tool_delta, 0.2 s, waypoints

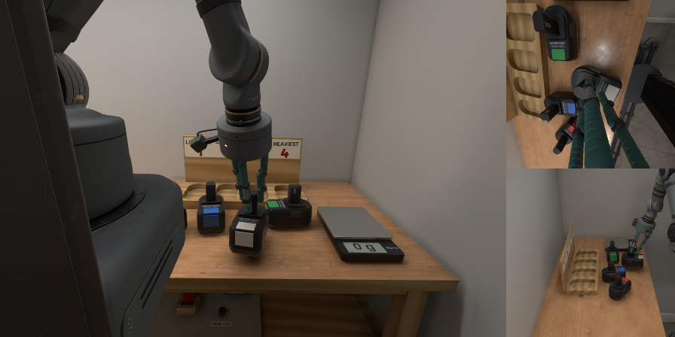R -1 228 491, 8 94 32, 76 15 -63, 32. Base. Camera 363, 1 30 95, 100 -2 0

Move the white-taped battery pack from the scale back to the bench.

R495502515500500500468
